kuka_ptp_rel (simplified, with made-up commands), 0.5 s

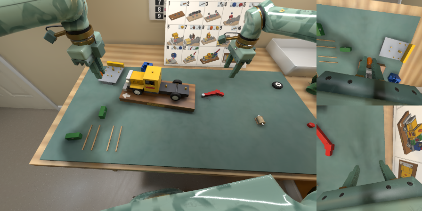R joints 109 54 -110 75 -110 94 -91, 567 -409 51, 0 0 -100, 99 -13 0, 57. L joints 110 27 -97 83 133 -106 -20, 558 133 123, 0 0 -100, 94 -34 1, 14. Torso joints 272. Base. Head -10 55. Camera 165 -12 436, 57 -10 -82, -17 -98 0

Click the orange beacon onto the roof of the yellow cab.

R: PTP_REL {A1 0.03, A2 0.03, A3 -0.01, A4 0.11, A5 -0.04, A6 0.01, A7 0.09}
L: PTP_REL {A1 4.15, A2 -18.14, A3 -0.85, A4 -8.65, A5 5.66, A6 0.55, A7 8.64}
L: GRIP(0.0)
